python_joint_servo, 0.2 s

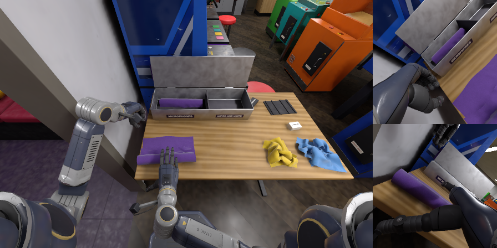R joints 13 -9 -83 93 -70 -69 77, 331 90 23, 45 3 -89, 89 6 45, 96, tips 94 -17 89, 27 141 100, 5 150 106, -17 145 98, -31 101 104. L joints 52 36 -55 112 32 -87 7, 497 207 172, 7 -2 -100, -97 25 -7, 22, tips 15 -28 125, 21 -66 126, 4 -66 126, -13 -66 121, -28 -68 110. Torso joints 605. Base. Head 0 52. Camera 107 1 660, 61 0 -79, 0 -100 0
right.servo_j([0.234, -0.156, -1.445, 1.619, -1.216, -1.196, 1.340])
right.gripper.move(0.096)
right.move_thumb(0.094, -0.017, 0.089)
right.move_index(0.027, 0.141, 0.100)
right.move_middle(0.005, 0.150, 0.106)
right.move_ring(-0.017, 0.145, 0.098)
right.move_little(-0.031, 0.101, 0.104)
left.servo_j([0.903, 0.627, -0.965, 1.950, 0.555, -1.517, 0.117])
left.gripper.move(0.022)
left.move_thumb(0.015, -0.028, 0.125)
left.move_index(0.021, -0.066, 0.126)
left.move_middle(0.004, -0.066, 0.126)
left.move_ring(-0.013, -0.066, 0.121)
left.move_little(-0.028, -0.068, 0.110)
torso.move(0.605)
base.move(0.000, 0.000, 0.000)
head.move(0.001, 0.908)

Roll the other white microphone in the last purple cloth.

right.servo_j([0.246, -0.148, -1.478, 1.565, -1.248, -1.197, 1.404])
right.move_thumb(0.098, -0.016, 0.085)
right.move_ring(-0.017, 0.145, 0.097)
right.move_little(-0.032, 0.104, 0.102)
left.move_thumb(0.015, -0.027, 0.125)
left.move_index(0.021, -0.066, 0.125)
left.move_middle(0.004, -0.066, 0.125)
left.move_ring(-0.013, -0.065, 0.122)
